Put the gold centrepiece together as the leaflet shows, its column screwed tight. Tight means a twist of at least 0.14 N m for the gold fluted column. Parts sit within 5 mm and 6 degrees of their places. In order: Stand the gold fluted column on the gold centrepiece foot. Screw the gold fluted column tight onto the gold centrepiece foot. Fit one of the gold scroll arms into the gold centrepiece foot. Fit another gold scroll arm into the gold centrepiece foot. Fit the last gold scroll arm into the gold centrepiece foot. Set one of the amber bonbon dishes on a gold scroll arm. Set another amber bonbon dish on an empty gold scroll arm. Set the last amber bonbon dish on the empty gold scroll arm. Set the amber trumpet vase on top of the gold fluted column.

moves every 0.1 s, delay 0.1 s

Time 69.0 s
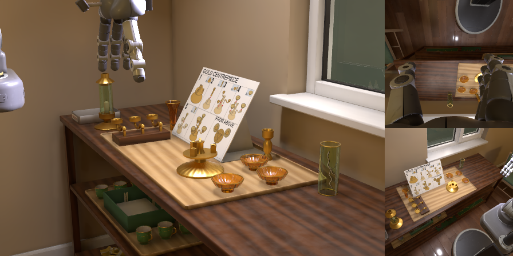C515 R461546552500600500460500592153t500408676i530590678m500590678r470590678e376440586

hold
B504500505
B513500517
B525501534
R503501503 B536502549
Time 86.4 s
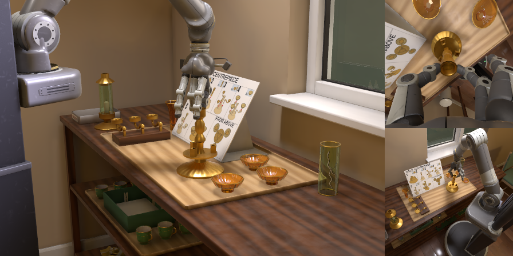C515 R504597670498600496452495412031t500471675i530595676m500525677r470594676e435459675

R501500500500550500500
R501501500500551500500e498509516
R501501500500550500500
R501500500500545500500
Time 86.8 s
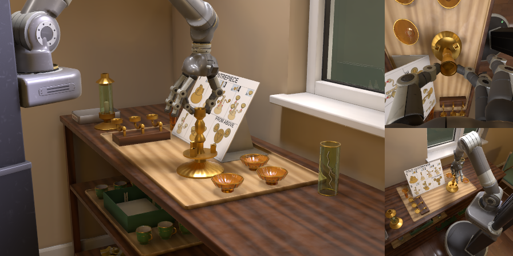C515 R504597671495600499402495481031t500471675i530595676m500525677r470594676e433464685

R500500499499538500500
R500500499499522500500e497509513
R500500500500507500500
hold
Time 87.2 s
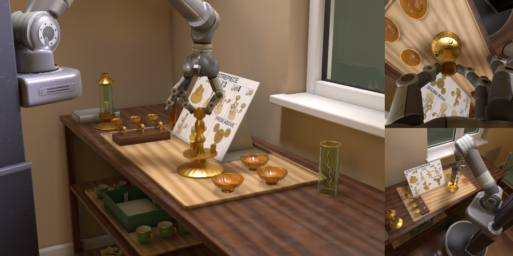C515 R504597671495600501404495526031t500471675i530595676m500525677r470594676e432467689

hold
R500501500t500513496m500479492
Rt500499500m500499500
Rt500498500m500501500
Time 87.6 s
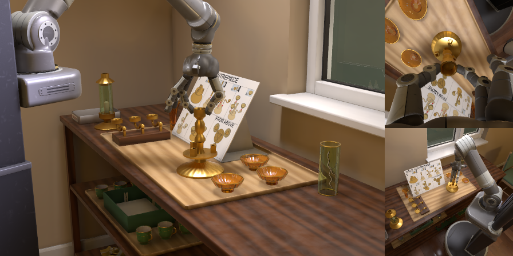C515 R504597671495600502404495527034t500470675i530595676m500526678r470594676e432467690

Rt500497500m500502500
Rt500497500m500503500
Rt500495500i500509496m500506500r500509496
Rt500495500i500516492m500507500r500519490
Rt500497500i500522488m500505500r500518490
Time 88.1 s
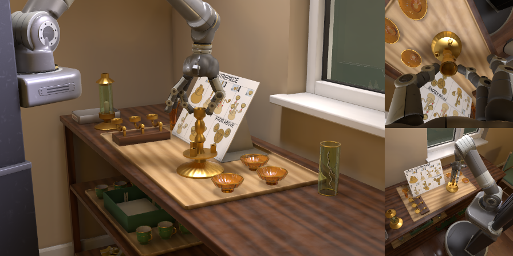C515 R504597671495600502404495526040t500467675i530596675m500529678r470595675e432467690

Ri500519488r500516490
Rt500500501i500513490r500513491
R499500499499500498500r500511492
R498500499499500496500i500505496r500507494e490500507
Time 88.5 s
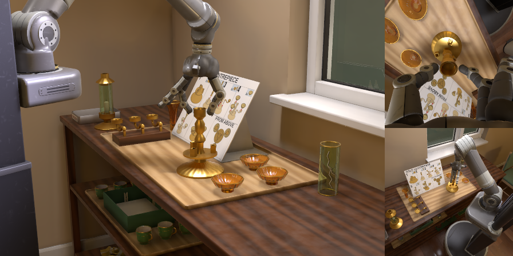C515 R504597671495600502404495526048t500464675i530619662m500534678r470617663e432467690

R498499500499491496500e490500508
R499500499499474498500
R501500499500459499500i500505496r500504496
R501500498501451500500
